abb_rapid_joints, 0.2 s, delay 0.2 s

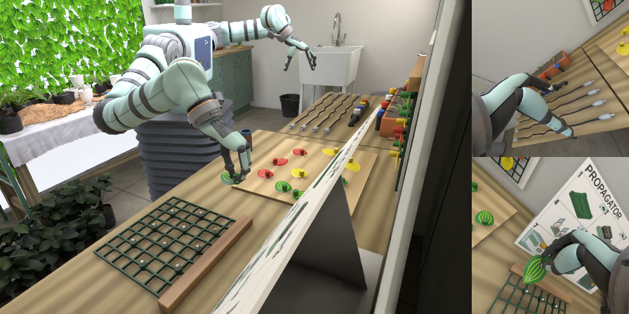R joints -7 65 38 94 84 -92 41, 371 -650 136, 0 1 -100, 87 -49 0, 4, tips 13 31 104, 20 47 105, 5 48 105. L joints 93 36 -64 111 101 -122 131, 468 -3 224, 0 0 -100, -100 0 0, 81, tips 13 10 103, 18 -89 104, 3 -90 105. Torso joints 259. Camera 500 -1109 412, -24 86 -45, 97 23 -7
T_ROB_R: MoveAbsJ [-7.2,64.5,38.5,94.2,84.0,-92.4,41.4], vmax, fine, tool0;
T_ROB_R: g_MoveTo 4.2;
T_ROB_R: Set_thumb [13.2,30.5,104.2];
T_ROB_R: Set_index [20.4,46.6,105.1];
T_ROB_R: Set_middle [4.5,48.1,104.7];
T_ROB_L: MoveAbsJ [93.2,36.1,-63.6,110.6,100.5,-122.2,130.8], vmax, fine, tool0;
T_ROB_L: g_MoveTo 80.6;
T_ROB_L: Set_thumb [12.7,10.3,103.3];
T_ROB_L: Set_index [17.8,-89.0,104.3];
T_ROB_L: Set_middle [3.4,-89.5,105.2];
Set_torso [258.8];

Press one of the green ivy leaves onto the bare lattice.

T_ROB_R: MoveAbsJ [-8.1,62.7,46.7,75.8,90.3,-88.2,10.9], vmax, fine, tool0;
T_ROB_R: g_MoveTo 0.0;
T_ROB_R: Set_thumb [13.5,40.8,101.0];
T_ROB_R: Set_index [19.1,41.2,103.2];
T_ROB_R: Set_middle [4.4,42.6,101.9];
